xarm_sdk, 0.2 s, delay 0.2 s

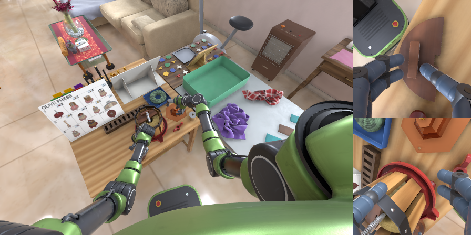R 639 -152 943, 30 33 -90, -59 -67 -45, 67, tips 0 -43 145, 12 42 147, -12 42 147. L 451 125 817, -33 15 -93, 70 70 -14, 21, tips 0 19 145, 12 -19 146, -12 -18 146. Base. Camera 99 -20 1757, 49 -14 -86, -28 -96 0
right.set_servo_cartesian([638.9, -152.2, 942.9, -153.5, -0.2, -41.3])
right.set_gripper_position(453)
right.move_thumb(0.0, -42.7, 145.1)
right.move_index(11.5, 41.6, 146.9)
right.move_middle(-11.5, 41.8, 146.7)
left.set_servo_cartesian([450.9, 124.6, 816.7, -171.4, -19.8, 132.1])
left.set_gripper_position(141)
left.move_thumb(0.0, 19.5, 145.5)
left.move_index(11.5, -18.7, 146.4)
left.move_middle(-11.5, -18.4, 146.3)
base.move(0.0, 0.0, 0.0)

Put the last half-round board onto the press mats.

right.set_servo_cartesian([639.0, -152.3, 942.8, -153.6, -0.2, -41.3])
right.set_gripper_position(454)
right.move_thumb(0.0, -42.2, 145.4)
right.move_index(11.5, 41.1, 146.9)
right.move_middle(-11.5, 42.2, 146.7)
left.set_servo_cartesian([451.1, 125.7, 795.9, -173.8, -20.0, 132.9])
left.set_gripper_position(72)
left.move_thumb(0.0, 14.5, 145.5)
left.move_index(11.5, -13.1, 146.4)
left.move_middle(-11.5, -14.4, 146.3)
base.move(0.0, -0.1, 0.0)
